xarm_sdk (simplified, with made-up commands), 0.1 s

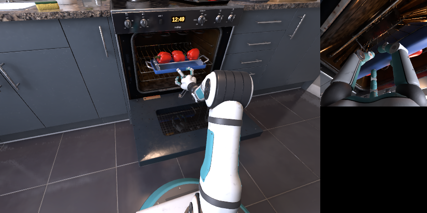R 811 -223 533, 100 -2 -8, 8 0 100, 66, tips 0 -10 146, 29 -9 147, 33 46 146, -33 45 146, -29 -9 147. Base. Head -16 41. Camera 22 162 1018, 72 -21 -66, -28 -96 0
arm.set_servo_cartesian([810.6, -223.1, 532.8, 94.7, 0.2, 88.7])
arm.set_gripper_position(353)
arm.move_thumb(0.0, -9.8, 146.5)
arm.move_index(29.0, -9.0, 146.8)
arm.move_middle(32.9, 46.3, 146.2)
arm.move_ring(-32.8, 45.5, 146.2)
arm.move_little(-29.0, -9.2, 146.6)
base.move(0.0, 0.0, 0.0)
head.move(-16.0, 41.4)

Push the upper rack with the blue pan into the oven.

arm.set_servo_cartesian([833.7, -222.2, 531.9, 95.0, 0.2, 88.9])
arm.set_gripper_position(356)
arm.move_thumb(0.0, -10.6, 146.5)
arm.move_index(28.8, -8.6, 146.1)
arm.move_middle(33.0, 46.7, 146.2)
arm.move_ring(-35.0, 43.5, 144.9)
arm.move_little(-28.9, -8.8, 146.3)
base.move(0.0, 0.1, 0.0)
